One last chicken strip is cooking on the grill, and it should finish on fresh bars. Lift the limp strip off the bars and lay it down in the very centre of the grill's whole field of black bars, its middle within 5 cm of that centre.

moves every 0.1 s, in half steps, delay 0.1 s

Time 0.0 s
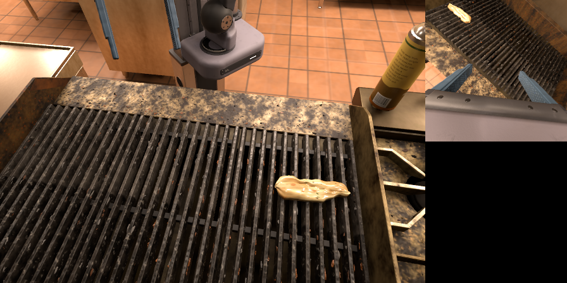C555 R462596379514577437409484461128e509553471

hold
R512502491500498500500
R528504474499492498500
R550508456501486498500
R567512439501482498500
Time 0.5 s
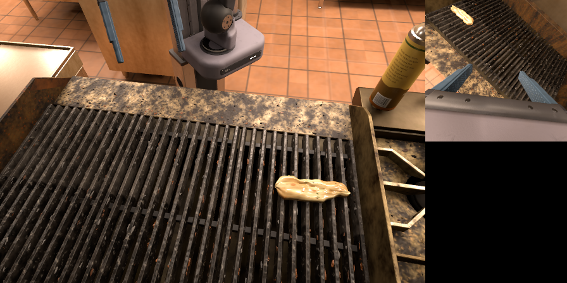C555 R466597375517577438411485457128e508553471

R577514432501478496500
R581516429502476493500
R583516429502474493500
R583516429500474494500
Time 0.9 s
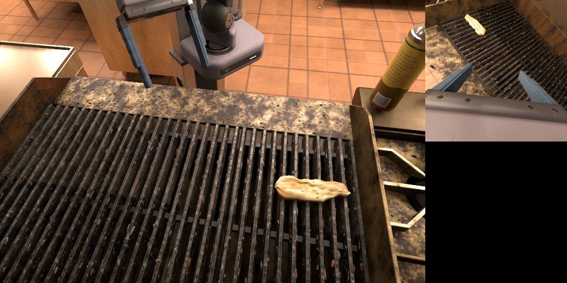C555 R482600361529577444419489443128e502552466

R585518430500472494500
R583520431500472494500
R583522431500472494500
R582522433500472494500
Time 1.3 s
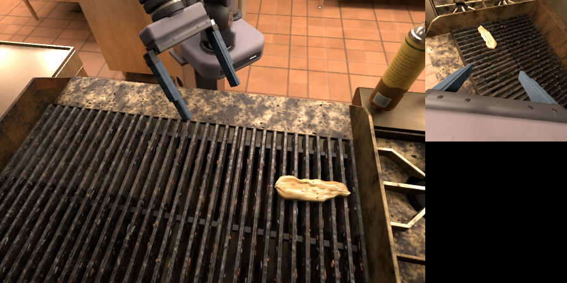C555 R499604346542577452432493427128e496553452

R582524435500472494500
R582528435500472494500
R580532436500474494500
R581536438502474493500
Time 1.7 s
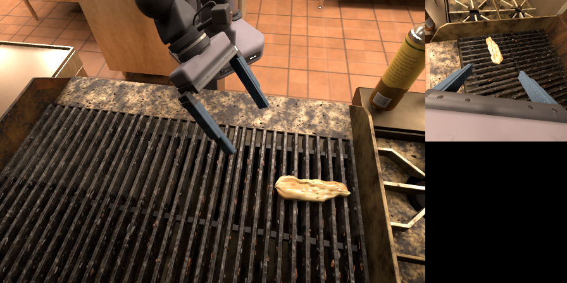C555 R516609331554576464448496415128e494558434

R578542442500476494500
R575550447500478494500
R562550461500482494500
R545548474499486496500
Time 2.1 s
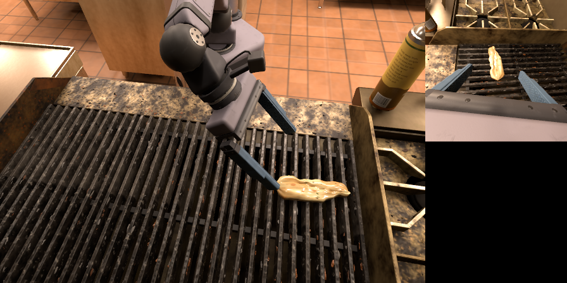C555 R532619319563574475464500407128e495571414

R524530488499492498500
R509512496
R501502498499500498500
hold
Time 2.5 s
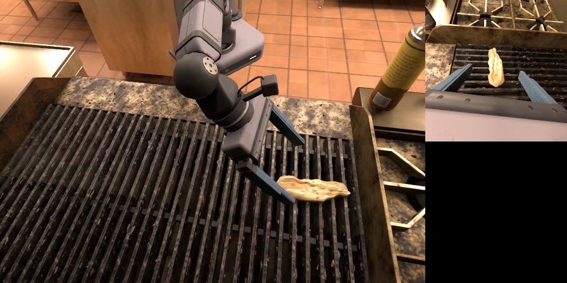C555 R537625317565573479469500405128e497577407

R498500501500500500486
R512506497
R531518492500498500464
R548538485
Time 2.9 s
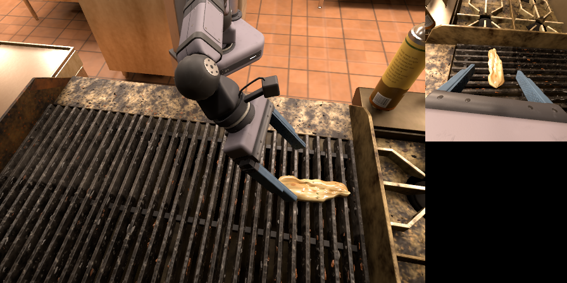C555 R539625316565573479469500405100e497578407

R554556484500498500494
R546560488
R531552492498500501488
R513534495
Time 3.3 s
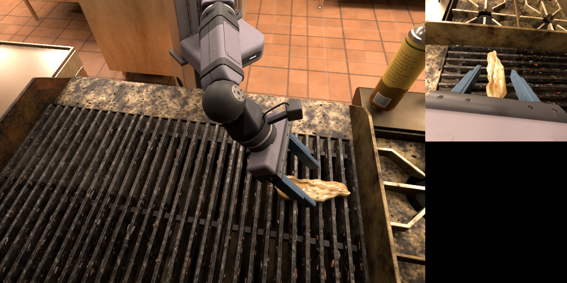C555 R549637313565573480470500404070e501582404

R504518499
R500506500500500500500
R500502500
R498500501500500500460
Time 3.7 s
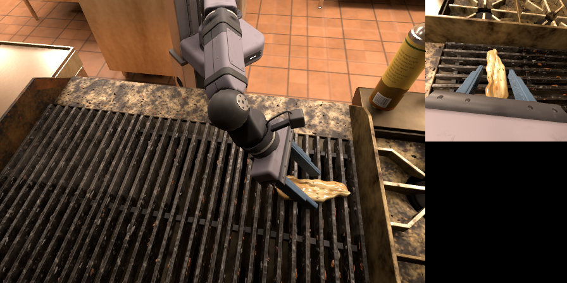C555 R550640313565573480470500404069e502583403

R498500501500500500460
R500500500500500500490
R500502500500500500490
R500502500500500500490
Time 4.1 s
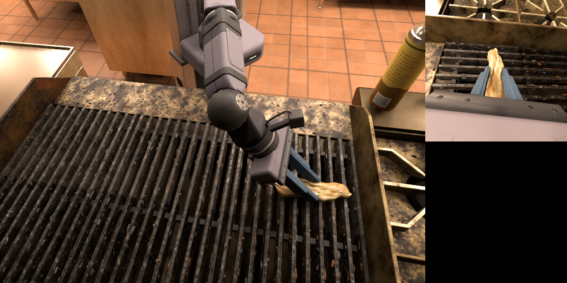C555 R550640313565573480470500404034e502583403

hold
R500498500
R500486500
R498470501
R493452504
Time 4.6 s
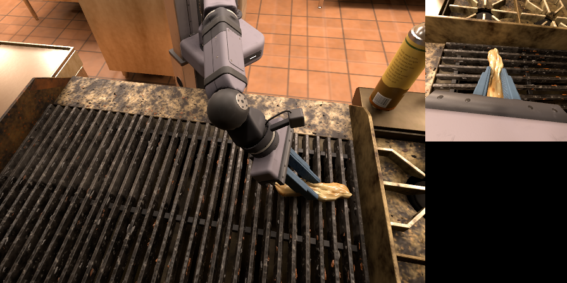C555 R550639313565573480471500404028e502583403

R486440510
R475434517
R470438520
R470450518
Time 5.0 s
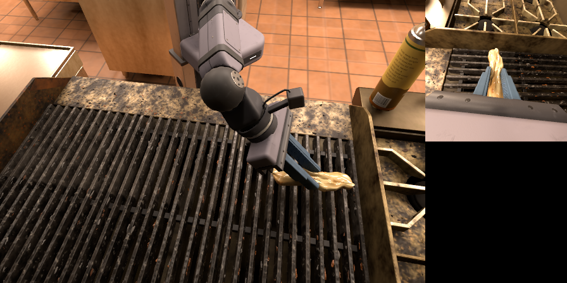C555 R547628315565573479470500405028e501580406

R475468515
R488486509
hold
R500500500
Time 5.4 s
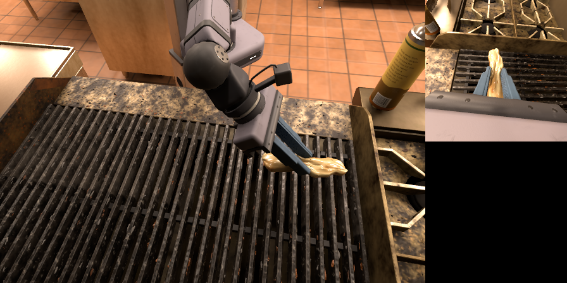C555 R542620318565573479470500405027e499576408

hold
R494500500
R476498494500504500500
R451496488499510498500
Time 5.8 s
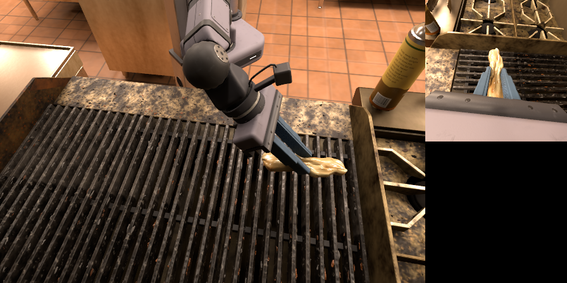C555 R541620318565573480470500404027e498576408

R425496480499516498500
R405496475500522500500
R398496473500526500500
R393498472500528500500
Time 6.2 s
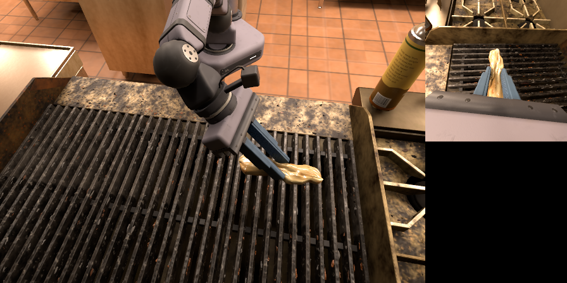C555 R527620315563573473460500408027e493576409

R394500474500528500500
R393504472500528500500
R393506472500528500500
R394510474500528500500
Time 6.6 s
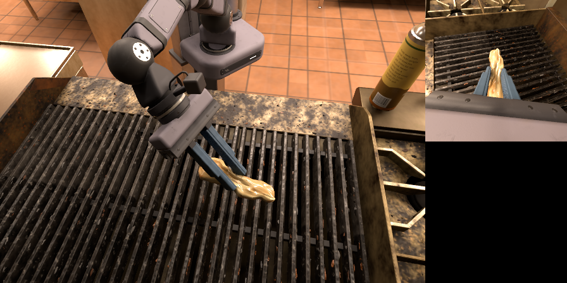C555 R504620309556572460442500418027e485577410

R394516474498528501500
R396524475498526501500
R403538476500522500500
R416552479500518500500
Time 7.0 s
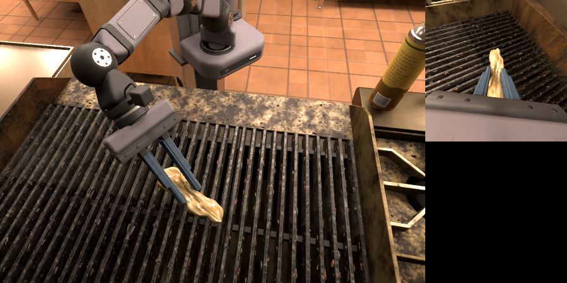C555 R482623304548572450427500431027e478581409

R443562486
R471560493498504501500
R489550499
R496534499
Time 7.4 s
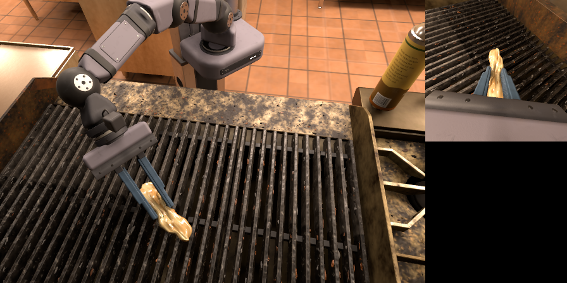C555 R469635301544572446422500438027e472586407

R498516501
R501506502
hold
R500504500502500501500
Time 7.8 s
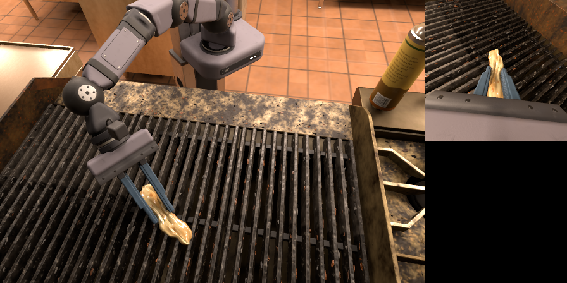C555 R468640301543571445422500438027e472586407

hold
hold
R500502500500500500540
R500502500500500500540
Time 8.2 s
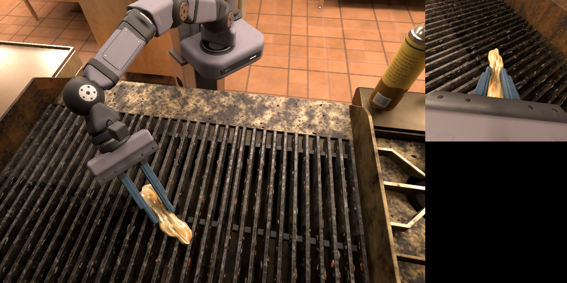C555 R468640301543572446422500438027e472587407

R502500499500500500538
hold
hold
hold
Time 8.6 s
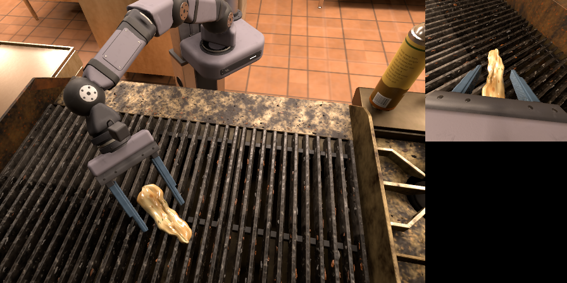C555 R468640301543572446422500438080e472586407

R498494501500500500508
R495476505
R490452511500500500526
R483428521
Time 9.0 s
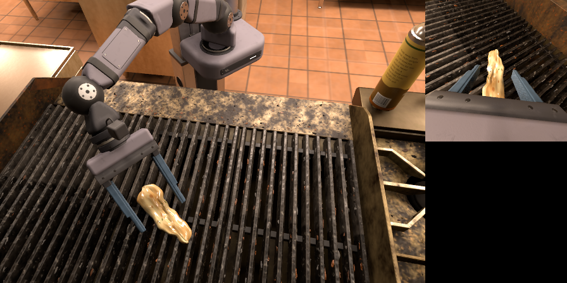C555 R468638301543572446422500438088e472586407

R475418531500500500514
R469414539
R467420542
R470436537
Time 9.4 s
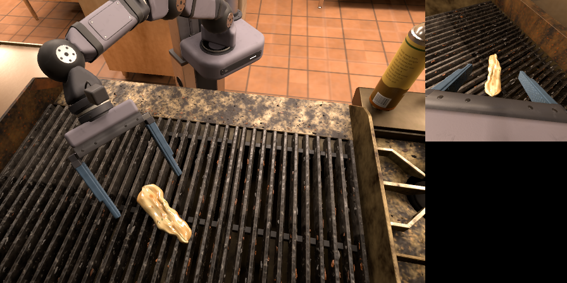C555 R463621307542572445421499438128e471582411

R477456529
R488478516
hold
hold
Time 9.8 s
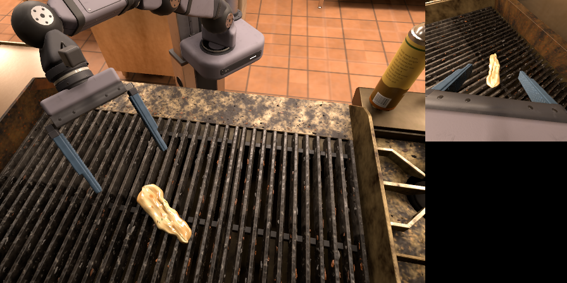C555 R458611314542572445421499438128e468582413

hold
hold
hold
hold
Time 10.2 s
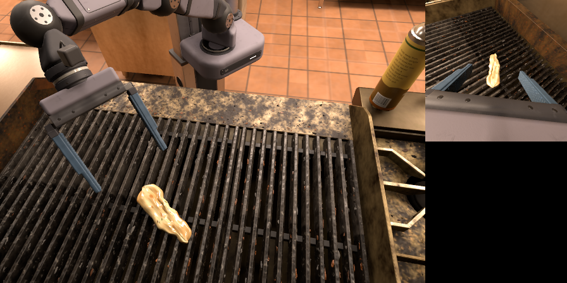C555 R458611314542572446421500438128e468582413

hold
hold
hold
hold
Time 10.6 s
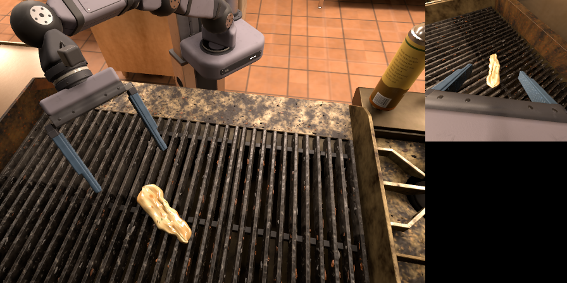C555 R458611314543572446421500438128e468582413

hold
hold
hold
hold
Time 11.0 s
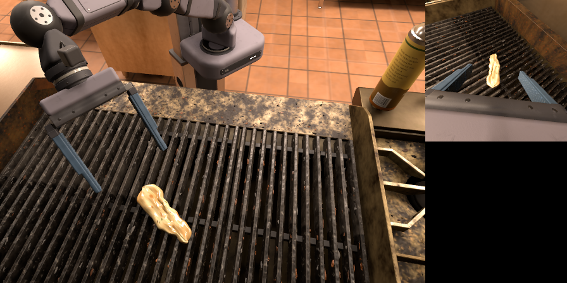C555 R458611314543572446421500438128e468582413

done
